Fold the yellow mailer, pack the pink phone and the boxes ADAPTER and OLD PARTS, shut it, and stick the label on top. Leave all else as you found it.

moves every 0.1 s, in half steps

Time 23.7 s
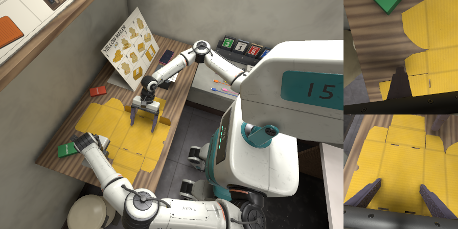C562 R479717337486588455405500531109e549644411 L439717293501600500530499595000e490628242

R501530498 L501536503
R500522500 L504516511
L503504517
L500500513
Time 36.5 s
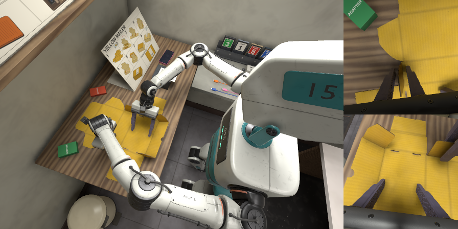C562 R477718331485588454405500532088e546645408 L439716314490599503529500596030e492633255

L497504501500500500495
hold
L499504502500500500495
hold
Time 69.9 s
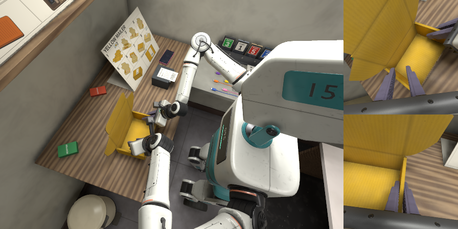C562 R480712351437575518524496597010e543627402 L473689310456584530587532538030e502601220

L509500561465592510500
L506504562468590512500
L504506563482590516500
L503508561498590519500
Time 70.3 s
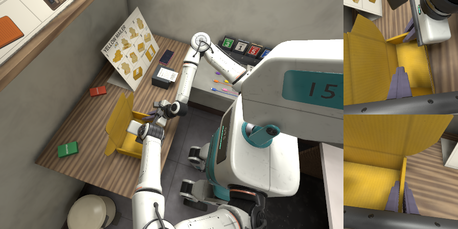C562 R480712351437575518524496597010e543627402 L475690324471587540585543470000e500603227

L500510557505586518500
L500510557505584518500
L499512559503584526500e471576502
L499514559504586535500
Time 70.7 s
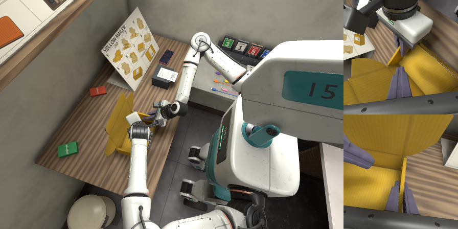C562 R480712351437575518524496597010e543627402 L475692336488582556543555429000e494617226

L496518560505588542500
L495520559506588545500
L495522559505564533500
L495522557502536519500
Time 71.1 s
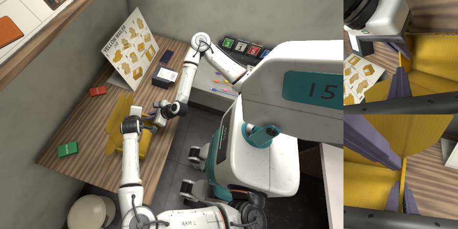C562 R480712351437575518524496597010e543627402 L475696349499578562486562422000e490631233

L497524540502516510500
L496526514
L496530500
R500522500507502494505 L496534498
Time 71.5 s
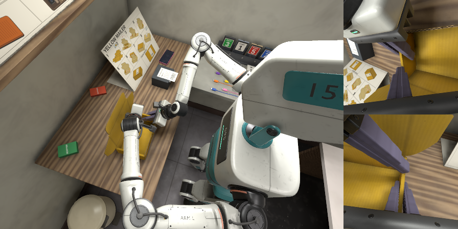C562 R480712351437575518524496597010e543627402 L475699353499577564481562424000e489635238

L495546497
L495556497
L495554496
L495554496
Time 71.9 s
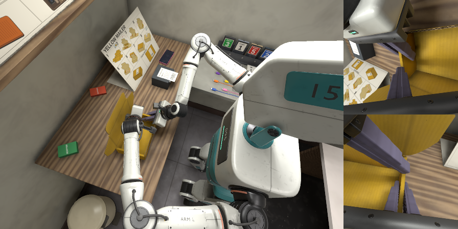C562 R480713351437575520524495597011e542627401 L475700353500575566481565426000e489637237

hold
hold
R503518499497502497500 L495530496
R504518500492502498500 L496508494e502480505
